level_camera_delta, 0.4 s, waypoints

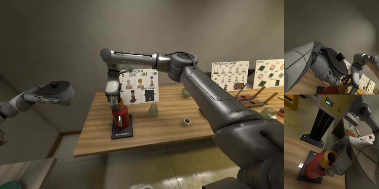R -142 389 402, 0 100 0, -8 0 -100, 66, tips 12 9 134, 25 91 136, 7 92 135, -11 45 68. L -382 272 349, 92 15 36, 36 0 -93, 98, tips 9 7 133, 25 -109 135, 7 -107 135, -11 -106 132. Base. Head -13 39. Camera 610, 0 63 77, 100 0 0

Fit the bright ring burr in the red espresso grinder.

R502500501500592500505t500498500i501504500m500503500r500499503 L501499500500500500485t497457501i499521503m499518499r501505500 B500500500
